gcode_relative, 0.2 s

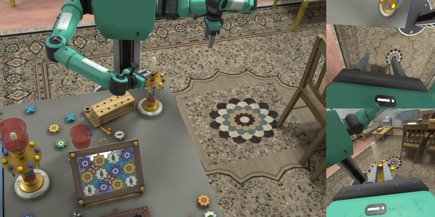R 541 127 1118, -75 56 -34, 60 80 0, 16. L 457 402 1260, 1 0 -100, -99 -14 -1, 65. Base. Camera 1793 104 2298, -66 6 -75, 1 100 7

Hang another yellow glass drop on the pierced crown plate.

T1 G91 G1 X-1.6 Y-0.1 Z-16.8 A0.3 B0.4 C0.0 S0.0
